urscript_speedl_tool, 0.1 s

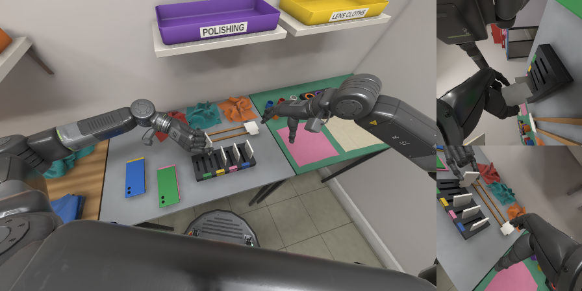R 201 401 314, 0 100 0, -66 0 75, 96, tips 15 -12 123, 21 106 124, 4 106 125, -13 107 122, -28 104 102. L -46 442 289, 77 56 29, -44 16 88, 35, tips 15 -13 124, 15 -80 125, 6 -45 62, -10 -43 55, -22 -42 51. Base. Head 8 54. Camera 555, -1 85 53, 100 1 0

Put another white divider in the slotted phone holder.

speedl(in_tool([0.000, 0.000, 0.000, 0.00, 0.00, 0.00]), a=5) # right
rq_move(0) # right
set_thumb([0.000, 0.000, 0.000]) # right
set_index([0.000, 0.000, 0.000]) # right
set_middle([0.000, 0.000, 0.000]) # right
set_ring([0.000, 0.000, 0.000]) # right
set_little([0.000, 0.000, 0.000]) # right
speedl(in_tool([0.035, -0.093, -0.014, 0.20, -0.37, 0.50]), a=5) # left
rq_move(203) # left
set_thumb([0.000, 0.000, 0.000]) # left
set_index([0.000, 0.000, 0.000]) # left
set_middle([0.000, 0.000, 0.000]) # left
set_ring([0.000, 0.000, 0.000]) # left
set_little([0.000, 0.000, 0.000]) # left
set_base([0.000, 0.000, 0.00])
set_head([0.00, 0.00])
